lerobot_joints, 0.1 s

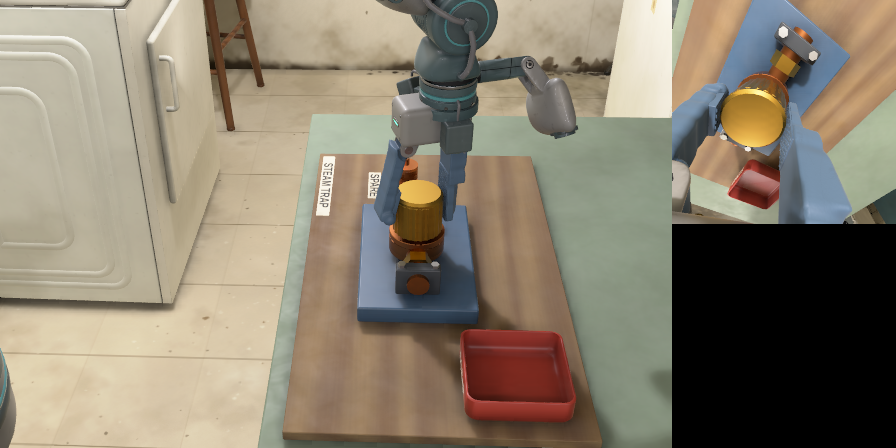R joints -23 54 72 0 54 92, 661 263 98, 0 0 -100, 94 35 0, 61. Torso joints 302. Base. Camera 643 -634 691, -10 82 -57, 99 11 -2
{"j1.pos": -22.7, "j2.pos": 53.9, "j3.pos": 71.8, "j4.pos": -0.2, "j5.pos": 54.1, "j6.pos": 92.5, "grip.pos": 67, "t1.pos": 301.8, "forward.pos": 0.0, "left.pos": 0.0, "turn_left.pos": 0.0}

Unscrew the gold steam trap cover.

{"j1.pos": -23.9, "j2.pos": 53.5, "j3.pos": 72.6, "j4.pos": 0.0, "j5.pos": 54.2, "j6.pos": 63.0, "grip.pos": 57, "t1.pos": 301.8, "forward.pos": 0.2, "left.pos": 0.2, "turn_left.pos": 0.0}
